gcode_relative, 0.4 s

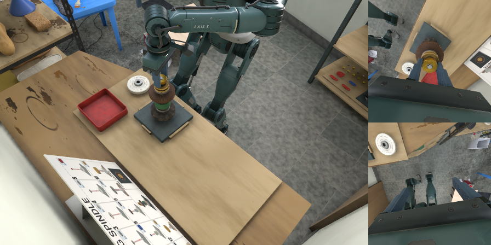R 369 -194 260, 0 0 -100, 0 -100 0, 110. L 563 164 224, 0 0 -100, 96 27 0, 35. Base. Camera 975 597 857, -44 -35 -83, -66 75 3

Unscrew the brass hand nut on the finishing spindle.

T2 G91 G1 X-0.3 Y0.7 Z0.6 A-0.2 B0.0 C45.8 S25.7
